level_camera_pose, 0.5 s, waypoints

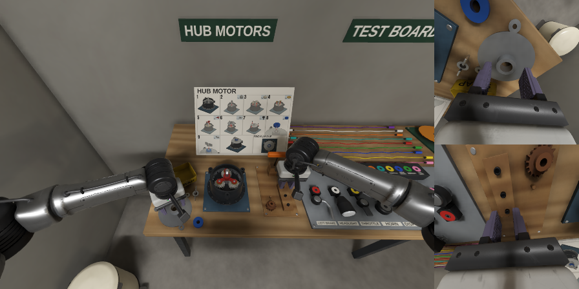R 255 558 341, 0 100 0, -100 0 1, 24. L -152 563 261, 0 100 0, -88 0 -47, 54. Base. Head 0 46. Camera 612, 0 72 70, 100 0 0
R564639335500600500400500501024 L462641315500600500412500453054 B500500500 E500500

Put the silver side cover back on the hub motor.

L462648316500600500412500453054
